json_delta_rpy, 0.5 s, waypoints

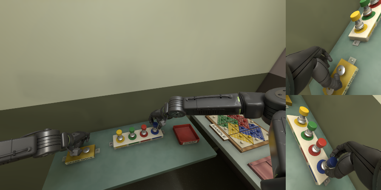R 513 -200 844, -3 -1 -100, 90 43 -4, 33, tips 13 17 105, 20 62 105, 6 62 106, -8 33 54, -18 32 48. L 502 159 817, 0 0 -100, -92 40 0, 24, tips 13 -14 91, 13 -65 92, 5 -37 63, -8 -34 56, -18 -32 50. Base. Camera 139 -24 1319, 80 -22 -56, -27 -96 0

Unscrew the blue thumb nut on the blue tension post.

{"right": {"position": {"x": 4.2, "y": 4.0, "z": 0.8}, "rotation": {"roll": 0.4, "pitch": -0.7, "yaw": -59.9}, "thumb": {"thumb_x": -0.1, "thumb_y": 0.2, "thumb_z": 0.0}, "index": {"index_x": 0.0, "index_y": 0.1, "index_z": 0.0}, "middle": {"middle_x": 0.0, "middle_y": -0.1, "middle_z": 0.0}, "ring": {"ring_x": 0.0, "ring_y": 0.9, "ring_z": 1.2}, "little": {"little_x": -0.2, "little_y": -0.1, "little_z": 1.5}}, "left": {"position": {"x": 0.0, "y": -0.2, "z": 0.0}, "thumb": {"thumb_x": -0.1, "thumb_y": -0.5, "thumb_z": -0.6}, "index": {"index_x": -0.7, "index_y": 0.5, "index_z": 0.1}, "middle": {"middle_x": 0.0, "middle_y": 0.0, "middle_z": 0.1}, "ring": {"ring_x": 0.0, "ring_y": -0.1, "ring_z": 0.2}, "little": {"little_x": 0.2, "little_y": 0.1, "little_z": -0.1}}}
